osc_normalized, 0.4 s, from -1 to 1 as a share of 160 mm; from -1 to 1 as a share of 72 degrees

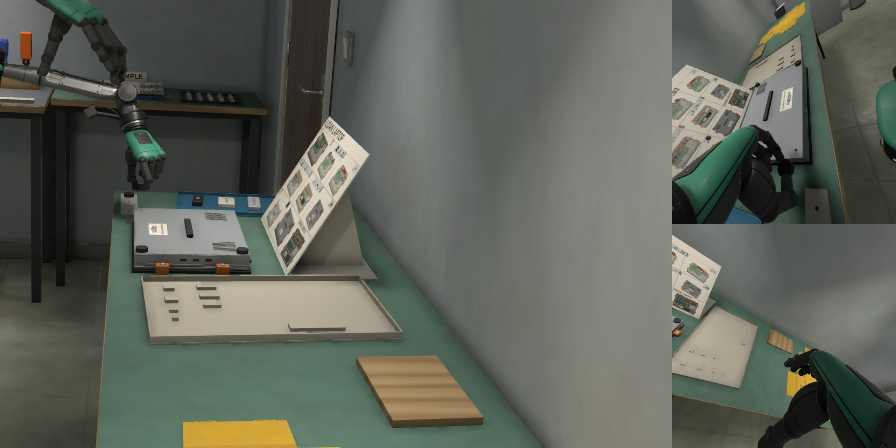R 437 -195 442, 0 0 -100, 100 0 0, 96, tips 15 -12 123, 21 106 124, 4 106 125, -13 107 122, -28 104 102. L 354 504 77, -1 1 -100, -68 73 2, 10, tips 18 -29 107, 18 -63 108, 6 -45 62, -10 -42 56, -22 -41 51. Base. Camera 907 -1664 658, -4 96 -27, 99 6 8

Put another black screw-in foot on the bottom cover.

[0.000, 0.000, 0.000, 0.000, 0.000, 0.000, -1.00, 0.000, 0.000, 0.000, 0.000, 0.000, 0.000, 0.000, 0.000, 0.000, 0.000, 0.000, 0.000, 0.000, 0.000, 0.000, 0.085, -0.196, -0.065, 0.001, -0.002, 0.134, 1.00, 0.000, 0.000, 0.000, 0.000, 0.000, 0.000, 0.000, 0.000, 0.000, 0.000, 0.000, 0.000, 0.000, 0.000, 0.000, 0.000, 0.000, 0.000]
